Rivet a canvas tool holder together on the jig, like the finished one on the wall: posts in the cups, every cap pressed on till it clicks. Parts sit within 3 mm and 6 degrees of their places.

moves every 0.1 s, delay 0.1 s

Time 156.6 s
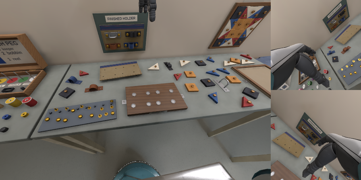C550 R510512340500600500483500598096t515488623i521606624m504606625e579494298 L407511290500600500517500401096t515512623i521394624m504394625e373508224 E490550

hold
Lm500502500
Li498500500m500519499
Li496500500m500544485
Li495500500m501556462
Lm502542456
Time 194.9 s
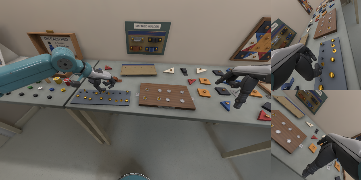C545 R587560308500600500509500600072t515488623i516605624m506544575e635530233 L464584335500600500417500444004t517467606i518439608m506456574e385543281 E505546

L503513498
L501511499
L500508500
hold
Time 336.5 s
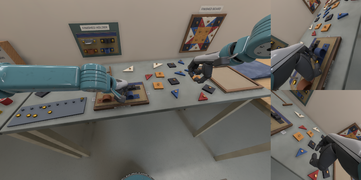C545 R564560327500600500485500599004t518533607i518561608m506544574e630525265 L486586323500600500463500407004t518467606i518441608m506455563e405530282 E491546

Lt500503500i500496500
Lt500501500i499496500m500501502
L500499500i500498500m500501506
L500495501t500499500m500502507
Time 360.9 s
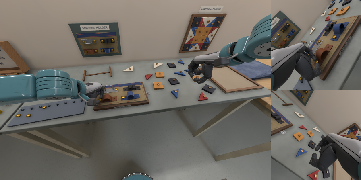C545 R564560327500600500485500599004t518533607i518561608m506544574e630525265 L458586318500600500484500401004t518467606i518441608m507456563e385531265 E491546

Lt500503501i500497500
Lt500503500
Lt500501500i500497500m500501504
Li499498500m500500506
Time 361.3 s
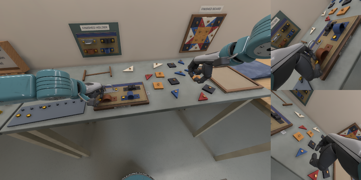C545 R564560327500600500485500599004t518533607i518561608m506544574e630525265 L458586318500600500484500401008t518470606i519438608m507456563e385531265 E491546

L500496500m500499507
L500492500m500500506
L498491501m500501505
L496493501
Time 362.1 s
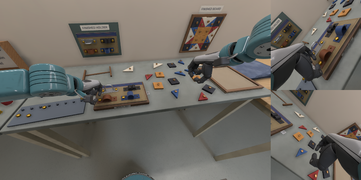C545 R564560327500600500485500599004t518533607i518561608m506544574e630525265 L456582318500600500484500401008t518470606i518436608m507457574e385530264 E491546

Lt500495500i501505500
Li501505500
Li500505500
Li500505500
Li500505500
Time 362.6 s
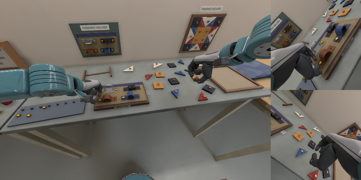C545 R564560327500600500485500599004t518533607i518561608m506544574e630525265 L457582318500600500484500401001t518465606i519441608m507456574e385530264 E491546

Lt500498500i501505500
Lt500497500i501505499
Lt500497500
Lt500497500i500502500
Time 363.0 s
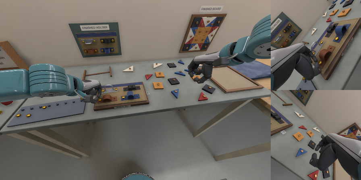C545 R564560327500600500485500599004t518533607i518561608m506544574e630525265 L457582318500600500484500401000t518463606i519447608m507456574e385530264 E491546

Lt500496500
Lt500496500
Lt500500499
Lt500498498i500503498m500500498
Lm500500497
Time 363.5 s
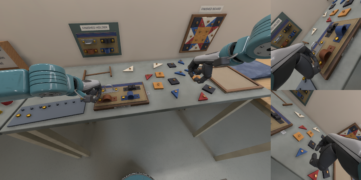C545 R564560327500600500485500599004t518533607i518561608m506544574e630525265 L457583318500600500484500401000t518461607i519448608m507456574e385530264 E491546

L500501500m500500497
L502505500m500500497
L503509500m500500497
L503511500
L501511499
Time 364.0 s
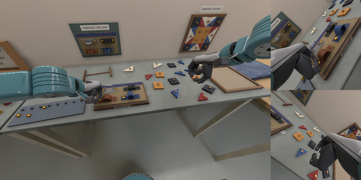C545 R564560327500600500485500599004t518533607i518561608m506544574e630525265 L457584318500600500484501401000t518460606i519449608m507456570e385531265 E491546

L500514499t502490495i502509495
L500517499t503481489i504516489m500500498
L500516499498500501500t504476485i505520485m500500497
Lt504477485
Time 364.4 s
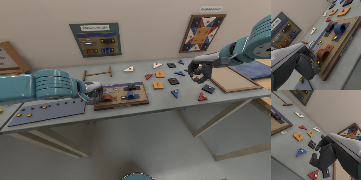C545 R564560328500600500485500599004t518533607i518561608m506544574e630525266 L457586319501600502484502401000t517460604i520450605m507456569e385532266 E491546

Lm500500497
L500516498m500500497
hold
L500514498m500499498
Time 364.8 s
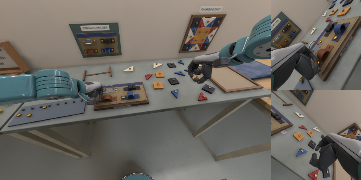C545 R564560327500600500485500599004t518533607i518561608m506544574e630525266 L457586319501600502484502401000t517460604i520450605m507456565e385532266 E491546

L500506498e501497501
L498497498t504478486i504520486e500493499
L487494498t503485491i503513491m499500502e491493489
L473492497t501499498i500497498m499501503
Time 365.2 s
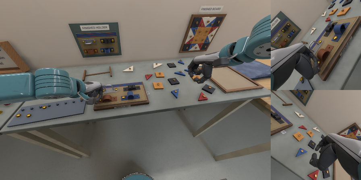C545 R564560327500600500485500599004t518533607i518561608m506544574e630525265 L457585318500600500484500401000t517459605i520450607m507455563e385531265 E491546

L459494495500501500500t500511501i498486500m499501507
L450498495t500513502i498485501m500501506
L445500495
L445500494500501500500t500505500m500500502
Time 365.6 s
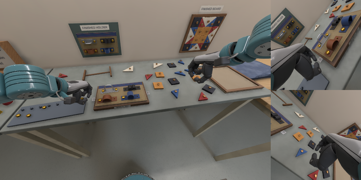C545 R564560327500600500485500599004t518533607i518561608m506544574e630525265 L442583316500600500483500401004t517467606i518439607m506456569e376531251 E491546

L445500494m500500504
L445501494
L445501495
L445500495500501501500
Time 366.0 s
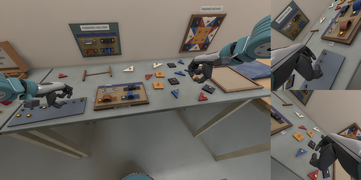C545 R564560327499600500485500599004t518533607i518561608m506544574e630525265 L418583314501600500482500402011t517471606i518434608m506457573e369534232 E491546

L446500495
L450501495500501500500
L465506496
L481511498
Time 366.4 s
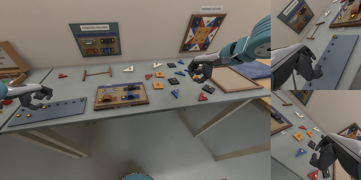C545 R564560327500600500485500599004t518533607i518561608m506544574e630525265 L396583312501600501481501402011t517471606i518434608m506456574e367536219 E491546

L493509499
hold
L500500500
hold
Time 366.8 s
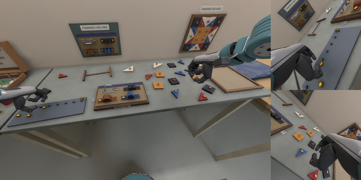C545 R564560327500600500485500599004t518533607i518561608m506544574e630525265 L390586311500600500481501402011t517471606i518434608m506456574e367537217 E491546

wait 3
L502507500
L504513501
L503515500
L501513500
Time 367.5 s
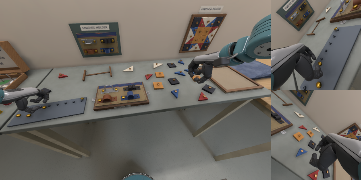C545 R564560327500600500485500599004t518533607i518561608m506544574e630525265 L391588311500600500481500402011t517471606i518434608m506456574e367537218 E491546

L500508499
L500503500
hold
hold
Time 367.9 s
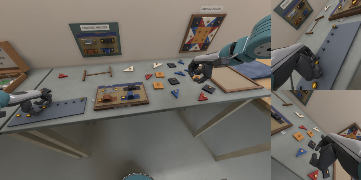C545 R564560327500600500485500599004t518533607i518561608m506544574e630525265 L392592311500600500481500402011t517471606i518434608m506456574e367537218 E491546

Lt500498500i500503500
Lt500495500i500505500
hold
Li500505500
Li500505500
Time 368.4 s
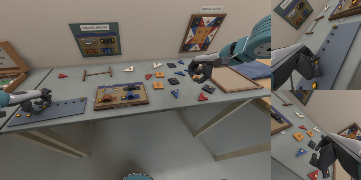C545 R564560327500600500485500599004t518533607i518561608m506544574e630525265 L392592311500600500481500402005t517467606i518439608m506456574e367537218 E491546

Lt500499500
Lt500501499i500501499
Lt501499498i501502498m500500498
Lt501496497i501504497m500500497
